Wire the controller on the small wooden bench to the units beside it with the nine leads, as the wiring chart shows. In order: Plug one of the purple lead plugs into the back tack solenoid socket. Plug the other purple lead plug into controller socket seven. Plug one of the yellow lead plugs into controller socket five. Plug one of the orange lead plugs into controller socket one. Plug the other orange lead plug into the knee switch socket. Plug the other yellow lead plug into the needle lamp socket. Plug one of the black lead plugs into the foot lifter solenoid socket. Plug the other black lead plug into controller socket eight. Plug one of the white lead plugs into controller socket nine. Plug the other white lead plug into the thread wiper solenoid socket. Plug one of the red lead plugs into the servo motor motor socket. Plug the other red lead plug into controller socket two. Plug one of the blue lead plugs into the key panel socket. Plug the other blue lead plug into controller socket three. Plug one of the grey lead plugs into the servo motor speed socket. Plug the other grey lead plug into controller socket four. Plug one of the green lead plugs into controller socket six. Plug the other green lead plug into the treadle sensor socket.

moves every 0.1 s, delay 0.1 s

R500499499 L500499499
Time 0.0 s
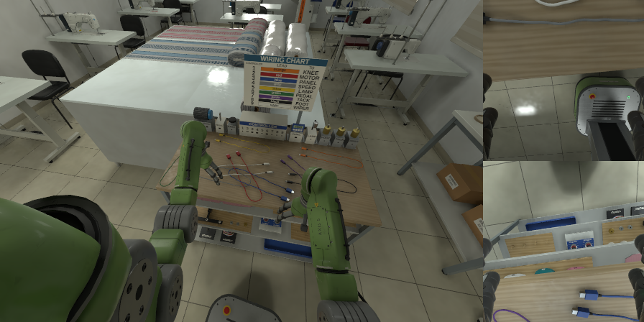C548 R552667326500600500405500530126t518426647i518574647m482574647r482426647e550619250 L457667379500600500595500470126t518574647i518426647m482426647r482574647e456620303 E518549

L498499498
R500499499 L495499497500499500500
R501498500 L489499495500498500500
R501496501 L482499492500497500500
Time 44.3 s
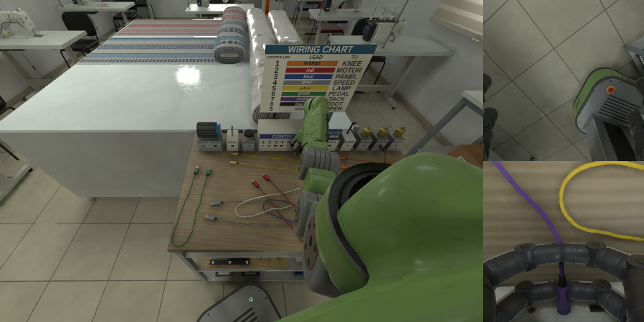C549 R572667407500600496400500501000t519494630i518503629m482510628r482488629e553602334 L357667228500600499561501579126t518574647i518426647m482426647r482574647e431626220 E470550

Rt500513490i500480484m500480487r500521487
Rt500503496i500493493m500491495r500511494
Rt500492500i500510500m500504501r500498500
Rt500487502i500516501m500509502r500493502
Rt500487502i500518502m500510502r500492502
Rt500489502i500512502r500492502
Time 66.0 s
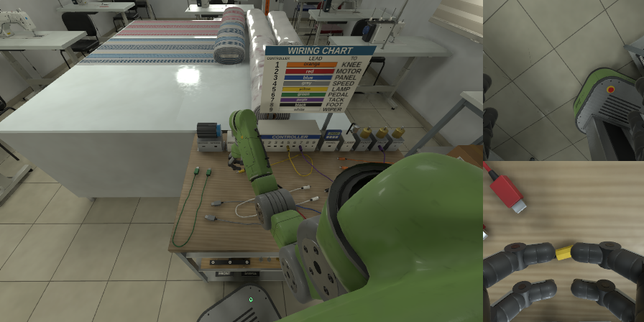C549 R500662382500600500400500499012t519486631i518514630m482514631r482486631e522619311 L358668228500600499561500579126t518574647i518426647m482426647r482574647e431627221 E470550

hold
R504499500500499500500t500494500i500506500m500505500r500495500
R509499500500497500500
R519499501500493500500m500505500
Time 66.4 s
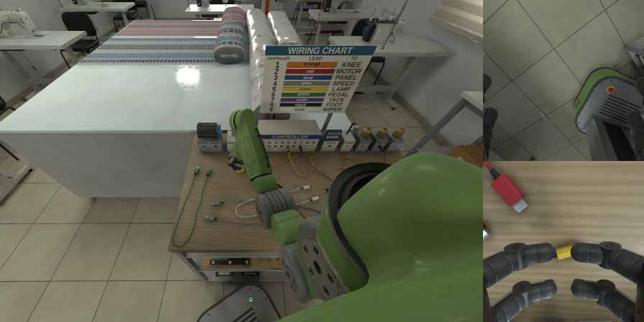C549 R501662382500600500400500499014t519485631i518515630m482515631r482485631e523619311 L358668228500600499561500579126t518574647i518426647m482426647r482574647e431627220 E470550

R531499503500489499500
R540498504501485498500r500499500
R548497505501482498500
R552498506500481498500
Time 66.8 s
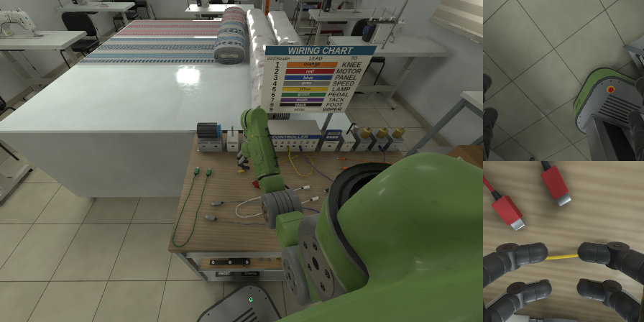C549 R513661384502600501402502483023t519480630i518520630m482519631r482481631e527618310 L358668228500600499561500579126t518574647i518426647m482426647r482574647e431627220 E470550

R552498506500481498500
R552497506501481497500
R552497506502481497500
R551497507501481498500
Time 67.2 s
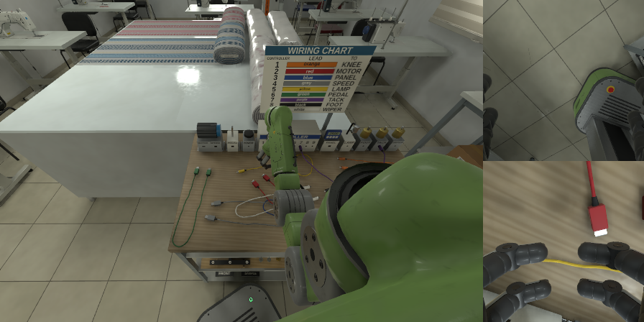C549 R536661387504600502411504455024t519480631i518520630m482520631r482481631e535616311 L358668228500600500561500579126t518574647i518426647m482426647r482574647e431627220 E470550

R551498507501481498500
R552497507502481498500e518492506
R552497507502480498500e519491506
R552497507502480498500e520492508
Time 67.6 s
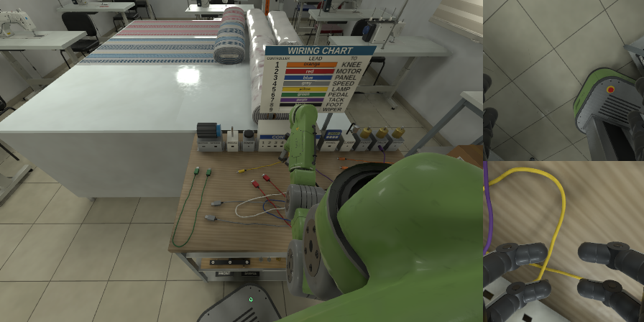C549 R558660390505600505428507431024t519480631i518520630m482520631r482481631e543614313 L358669228500600500561500579126t518574647i518426647m482426647r482574647e431627220 E470550

R552498507502480498500e521493509
R552497508503481498500e523491510
R551496508503481498500e524489511
R548496507503481499500e524488510
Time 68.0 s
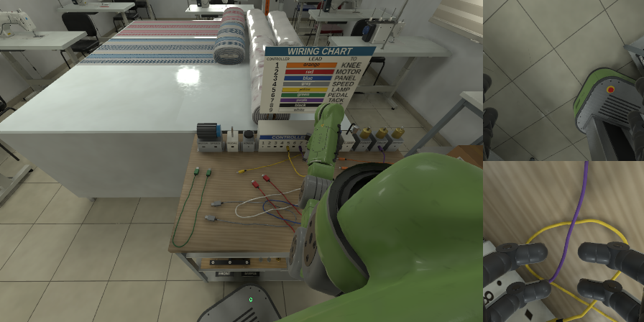C549 R581660394505599509452510413024t519480631i518520630m482520631r482481631e553610317 L358669228500600500561500579126t518574647i518426647m482426647r482574647e431628220 E470550

R543497507503483499500e523488509
R533497505502487499500
R521497503502492499500
R511498501502496499500
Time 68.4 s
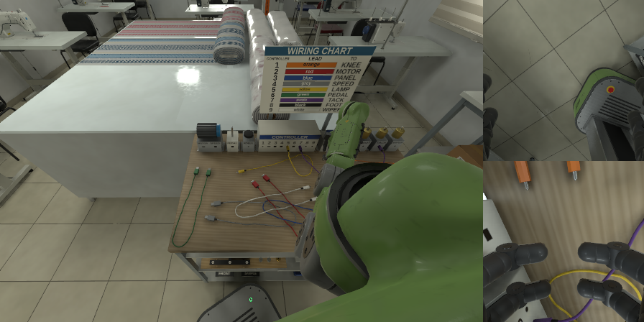C549 R599658397502599512475513404024t519480631i518520630m482520631r482481631e563604321 L357669228500600500561500579126t518574647i518426647m482426647r482574647e431627220 E470550

R504499500
hold
R499499499500500500500
hold
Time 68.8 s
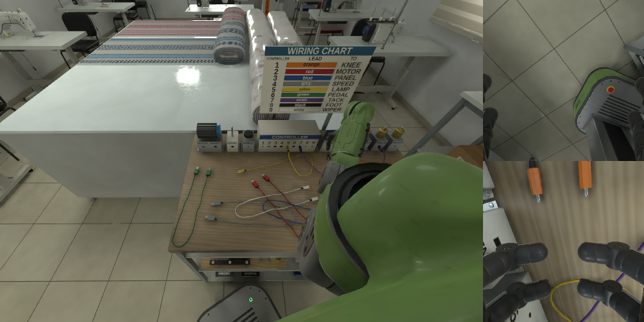C549 R603658398503599514479514403024t519480631i518520630m482520631r482481631e565603322 L357669228500600499561501579126t518574647i518426647m482426647r482574647e431627220 E470550

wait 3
R499498499
hold
R499499499
hold
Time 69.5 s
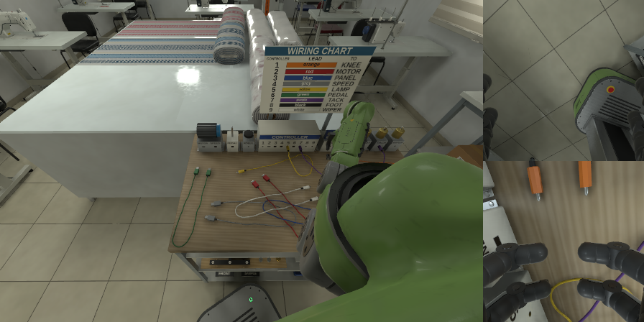C549 R602658398503599514479514403024t519480631i518520630m482520631r482481631e565603322 L357669228500600499561501579126t518574647i518426647m482426647r482574647e431627220 E470550

hold
B500499500
B495492500
B488479500
B481466500
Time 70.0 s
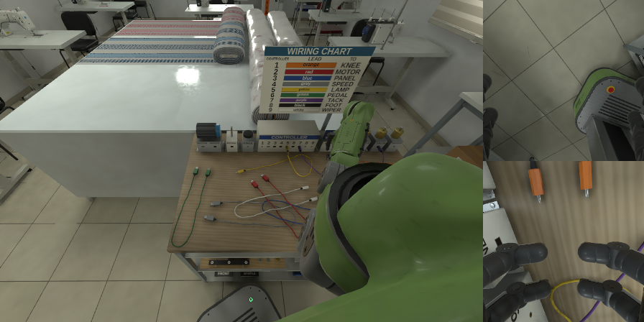C549 R603658398503599514479514403024t519480631i518520630m482520631r482481631e566603322 L359670228501600499561500579126t518574647i518426647m482426647r482574647e432627220 E470550

B477459500
B477458500
B480464500
B487476500
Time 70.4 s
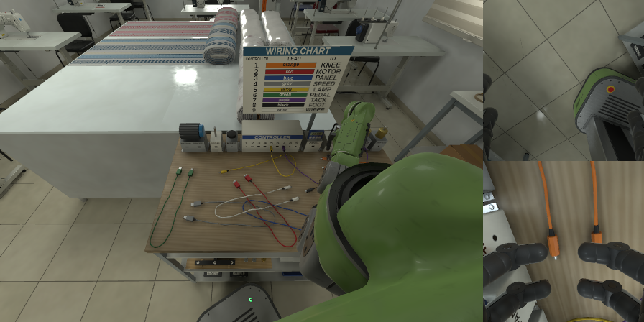C549 R602659398502599514479514403024t519480631i518520630m482520631r482481631e560603322 L357668228499600500561501579126t518574647i518426647m482426647r482574647e427627220 E470550

B495491500
hold
hold
hold
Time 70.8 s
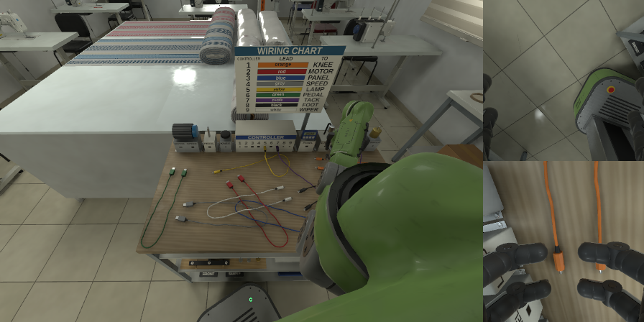C549 R601658398503599514479514403024t519480631i518520630m482520631r482481631e564604321 L357669228500600500561500579126t518574647i518426647m482426647r482574647e430628220 E470550

hold
hold
hold
hold
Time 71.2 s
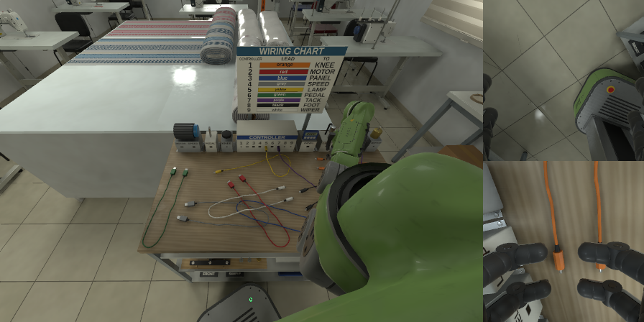C549 R602658398502599514479514403024t519480631i518520630m482520631r482481631e564603322 L357668228500600499561501579126t518574647i518426647m482426647r482574647e430627220 E470550

hold
hold
R500503500
R501509502500501500500
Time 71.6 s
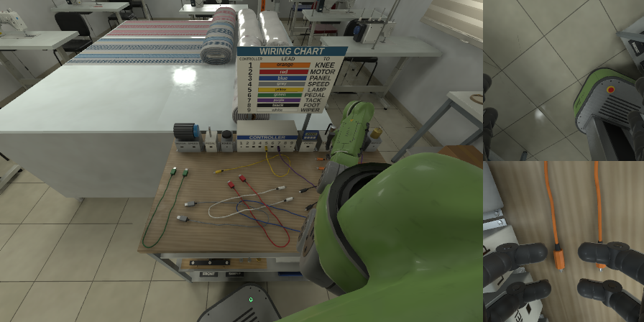C549 R602658398503599514479514403024t519480631i518520630m482520631r482481631e565603322 L358669228500600499561500579126t518574647i518426647m482426647r482574647e431627221 E470550

R500516505500502500500
R499522507500502500500
R498526507500502500500
R498525506501502499500
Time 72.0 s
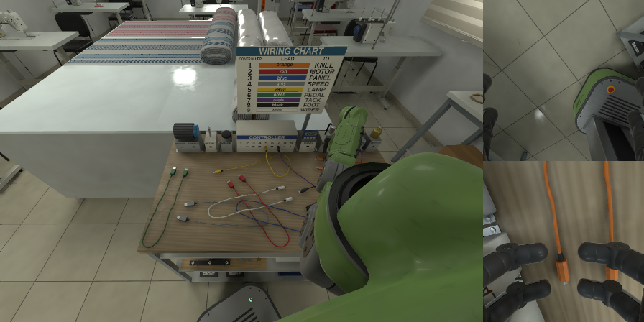C549 R602667401503599513477513404024t519480631i518520630m482520631r482481631e564605324 L357669228500600499561501579126t518574647i518426647m482426647r482574647e431627220 E470550

R499520503
R499513501
R500508501
hold
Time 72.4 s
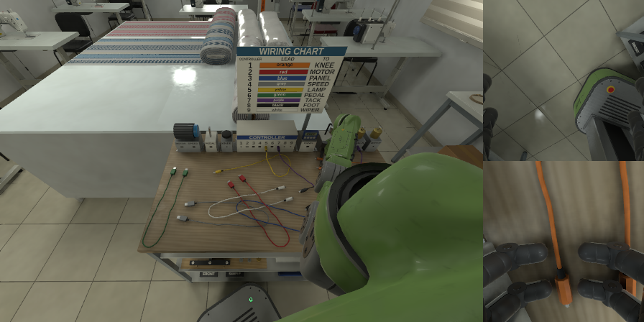C549 R602675403504599514475514404024t519480631i518520630m482520631r482482631e565607326 L357669228500600500561500579126t518574647i518426647m482426647r482574647e431627221 E470550

R500501500r500498500
hold
Rr500497500
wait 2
R500498500
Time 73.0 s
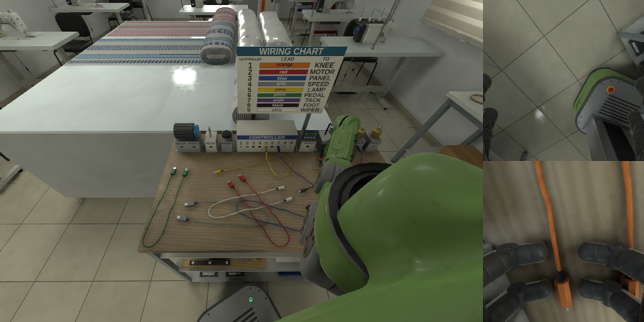C549 R602675403504599514475515404023t519480631i518520630m482519630r482482630e565608325 L357669228500600499561500579126t518574647i518426647m482426647r482574647e431627221 E470550

R500496500r500497500
R500494500500499500500
R500492500500497500500
R501493500499496500500r500496501
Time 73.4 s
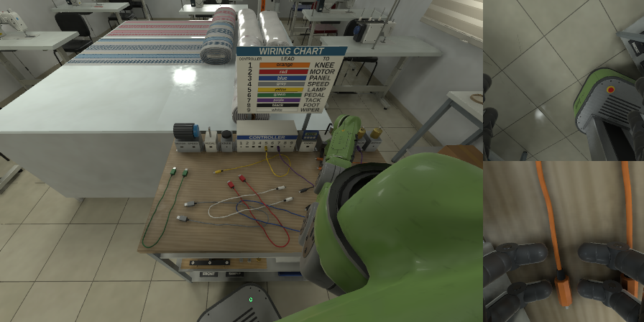C549 R601675402503599515476515404023t519480631i518520630m482519631r482482630e564608325 L357669228500600499561501579126t518574647i518426647m482426647r482574647e431627221 E470550

R501497501499496500500
R501501501r500496501
R501503501500498500500
R500504501
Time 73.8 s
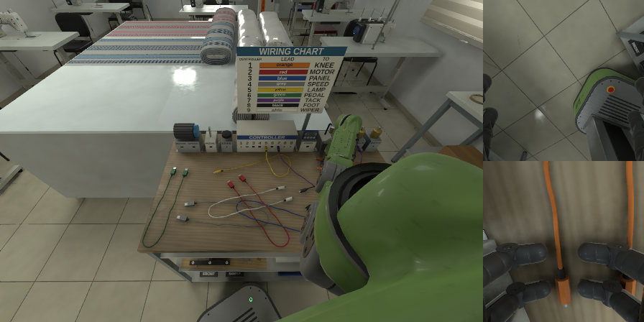C549 R602674403502599515481515403023t519480631i518520630m482519631r482480631e565607326 L357669228500600500561500579126t518574647i518426647m482426647r482574647e431628221 E470550

R500503501
R500502501
hold
hold
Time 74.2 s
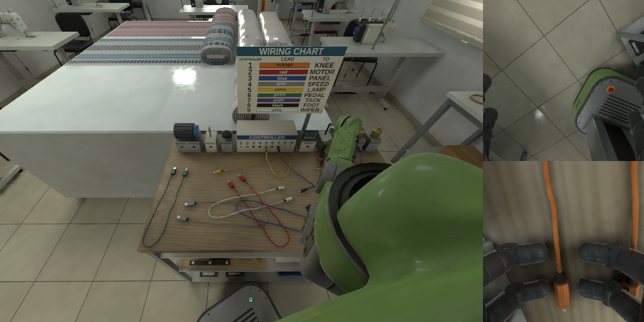C549 R602675403502599515482516403023t519480631i518520630m482519630r482480631e565608325 L357669228500600500561500579126t518574647i518426647m482426647r482574647e431627221 E470550

R500498501r500498500
R499497500i500500501
R499494500r500499500
R499492500
R500494501
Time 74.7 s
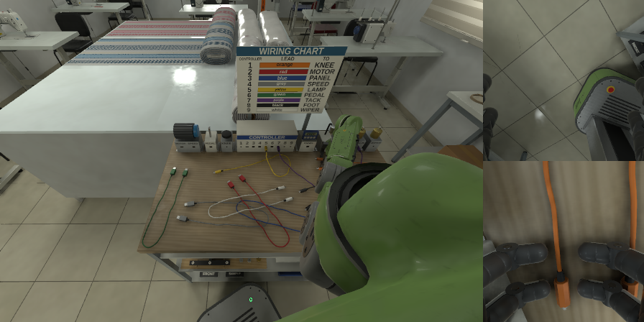C549 R602675402502599515482515403024t519480631i518520631m482519631r482480631e565608325 L357669228500600499561501579126t518574647i518426647m482426647r482574647e431627220 E470550

R500497501
R500500501
R500503501
R500504501r500497501
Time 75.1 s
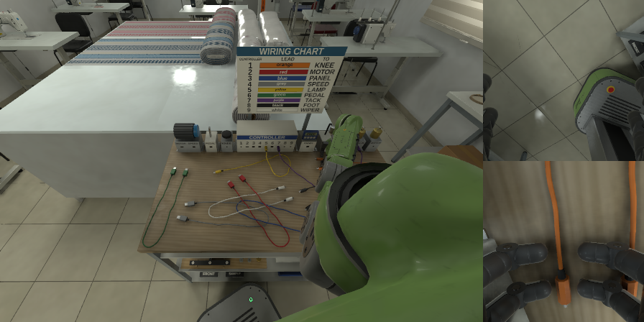C549 R602674403502599515482515403023t519480631i518520631m482519631r482481630e565607326 L357669228500600500561500579126t518574647i518426647m482426647r482574647e431627221 E470550

R500503501
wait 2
R500498500
R500495500r500498500
R500488500
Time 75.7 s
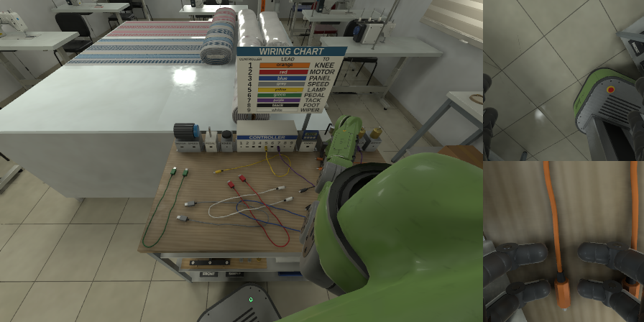C549 R602675403502599515482515403023t519480631i518519631m482519631r482480631e565608325 L357669228500600500561500579126t518574647i518426647m482426647r482574647e431627221 E470550

R499481500500500500500
R499478499
R499479499500500500500
R499485499500500500500r500499500
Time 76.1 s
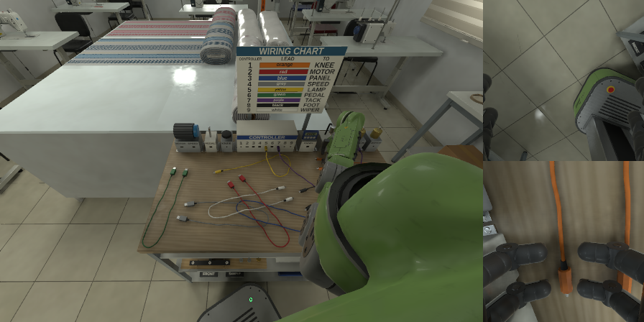C549 R602669403502599515482515403023t519480631i518520631m482519631r482480631e565606324 L357669228500600499561501579126t518574647i518426647m482426647r482574647e431627221 E470550

R499491499r500501499
hold
R500497499r500502500
hold
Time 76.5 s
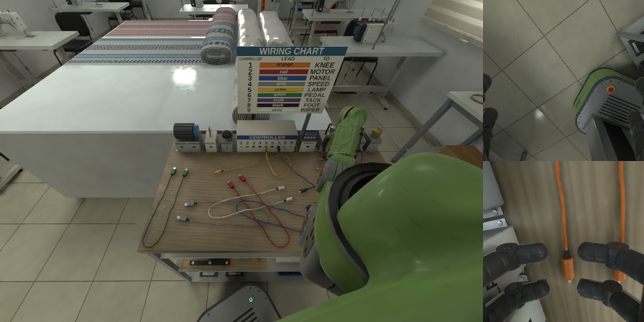C549 R602665402502599515482515403023t519480631i518520631m482519631r482479630e565605324 L357669228500600499561501579126t518574647i518426647m482426647r482574647e431627220 E470550

Rr500501500
hold
hold
R500503499500501500500
R501508499500503500500
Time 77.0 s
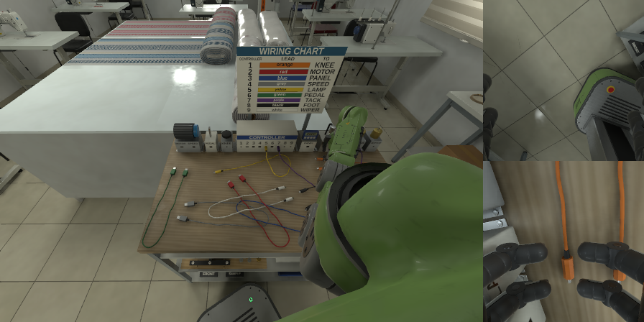C549 R602665402502599515482515403023t519480631i518520631m482519631r482481631e565605324 L357669228500600499561501579126t518574647i518426647m482426647r482574647e431627220 E470550

R501514499499504500500
R501518499499504500500
R501518499500503500500
R501517499499502500500
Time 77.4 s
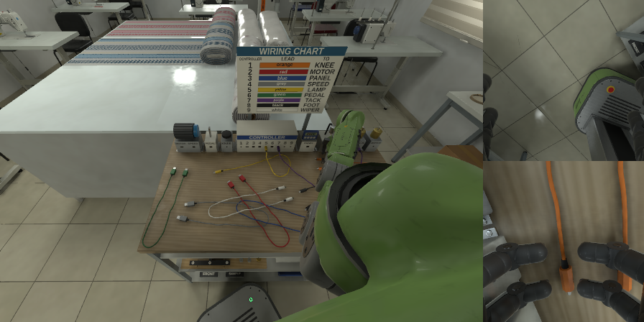C549 R602671403503599514477515404023t519480631i518520631m482519631r482482630e565607325 L357669228500600500561500579126t518574647i518426647m482426647r482574647e431627221 E470550

R501509500
R500504500
hold
Rr500498500
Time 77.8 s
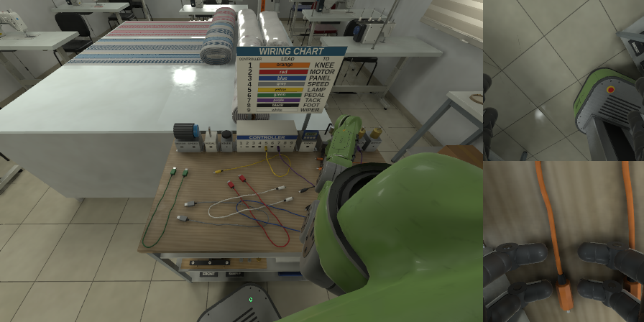C549 R603675403503599514475514404023t519480631i518519631m482519631r482482630e565608326 L357669228500600499561500579126t518574647i518426647m482426647r482574647e431627221 E470550

hold
Rr500497501
hold
R500499500
R500497500
R500496500500499500500i500501500r500497500
R500494501500497500500
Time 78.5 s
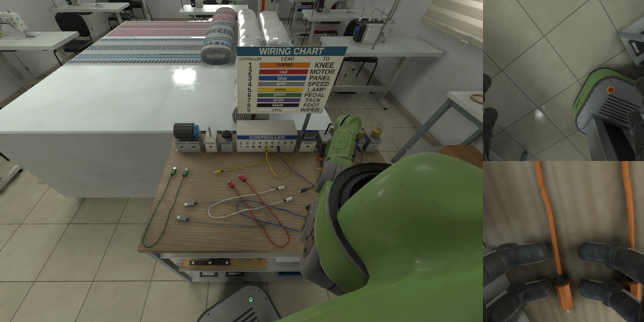C549 R602675402503599514475514404023t519480631i518519631m482519631r482481631e565608326 L357669228500600499561501579126t518574647i518426647m482426647r482574647e431627221 E470550

R500495501499496500500
R500497502499496499500
R499501502500497499500r500496500
R498503502500498500500
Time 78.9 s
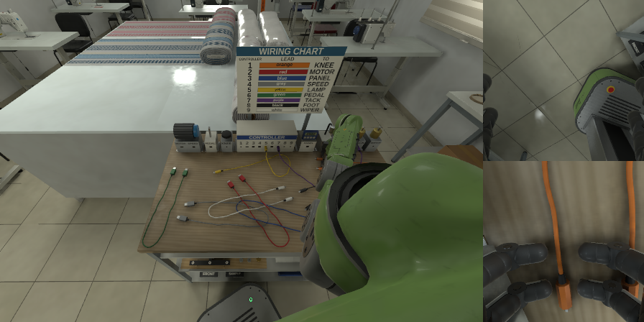C549 R603675403503599514480514403024t519480631i518520631m482519631r482482630e565607326 L357669228500600500561500579126t518574647i518426647m482426647r482574647e431627221 E470550

R498503502
R499503502
Ri500500501
hold
Rr500497501
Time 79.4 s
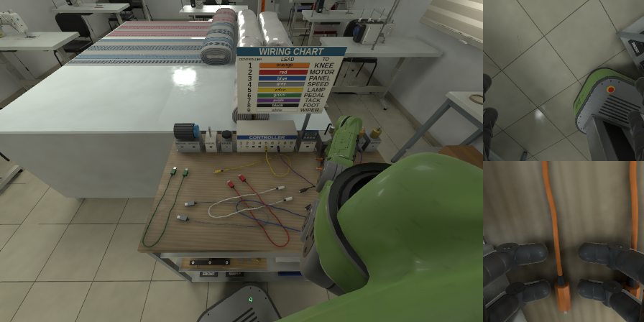C549 R603676403502599515481515403023t519480630i518520630m482519630r482480631e566607327 L357669229500600500561500579126t518574647i518426647m482426647r482574647e431628221 E470550

Ri500500501
Rt500503500i500498501m500498501r500501501
Rt500505500i500496501m500496501r500505500
Rm500495500
Rt500504500i500496500m500495500r500506499
Ri500496501m500495500r500505500
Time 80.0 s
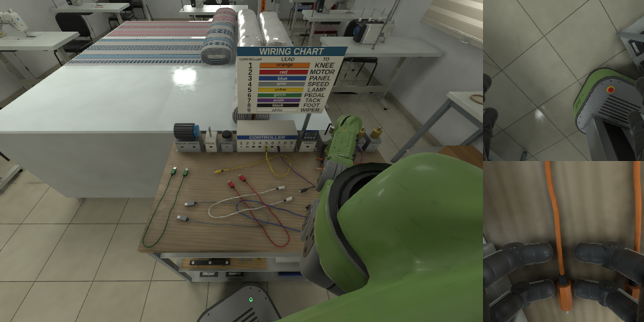C549 R603676403502599514481515403015t519485630i518516630m482515630r482485631e566607326 L357669228500600500561500579126t518574647i518426647m482426647r482574647e431628221 E470550

Rt500503500i500496501m500496501r500505500
Rt500503500i500496501m500501501r500499500
Rt500504500i500495500
Rt500504500i500495500
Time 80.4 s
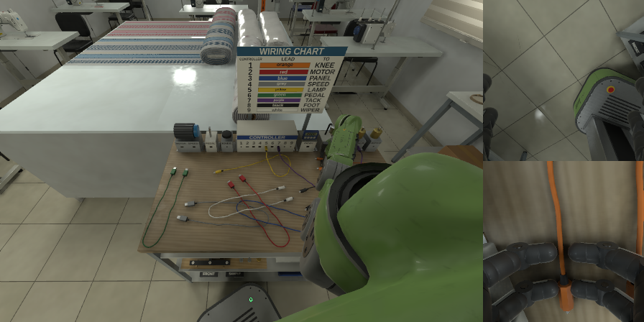C549 R603676403502599514481514403007t519488631i518511630m482513630r482487631e566607327 L357669228500600499561500579126t518574647i518426647m482426647r482574647e431627221 E470550

Rt499504500i500495500
Rt499504500i500495500
Rt500504500i500495500
Rt500504500i500495500
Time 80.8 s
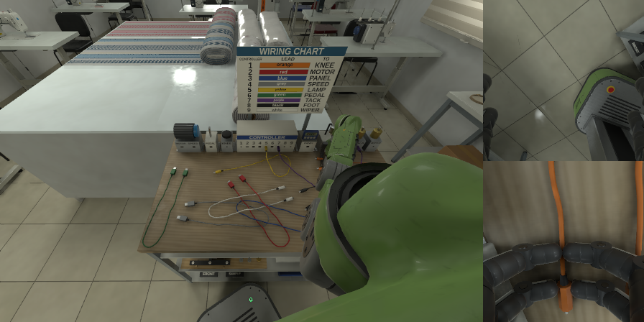C549 R603676403502599514481514403000t518492631i518507631m482514630r482487631e566607327 L357669228500600499561500579126t518574647i518426647m482426647r482574647e431627221 E470550

Rt500503497i500494497m500495498r500505498
Rt500510492i500485489m500485492r500516491
R500502499t500516487i500477481m500476484r500524484
Rt500517486i500475480m500476483r500525482
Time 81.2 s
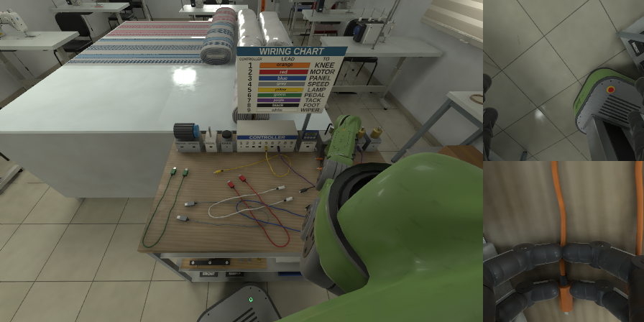C549 R603676403503599514481514403000t518493631i518506630m482512629r482489630e566607327 L357669228500600499561500579126t518574647i518426647m482426647r482574647e431627221 E470550

R500499498t500516487r500524483
R500496498i500476482r500523484
R500490497500501500500
R500484495501503500500
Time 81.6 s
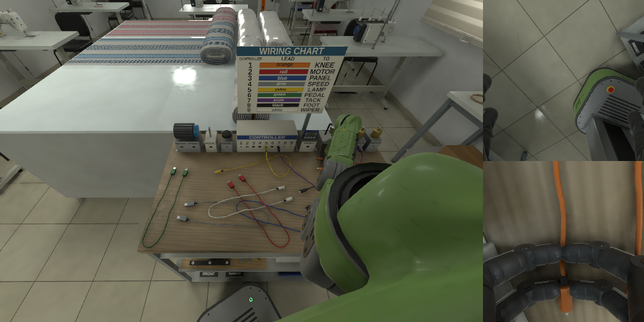C549 R602675403502599513481514403000t518493630i518506630m482512629r482489629e566607326 L357669228500600499561501579126t518574647i518426647m482426647r482574647e431627220 E470550

R499479492500507500500
R497475490499511500500
R489475489499514501500
R480479489498516501500
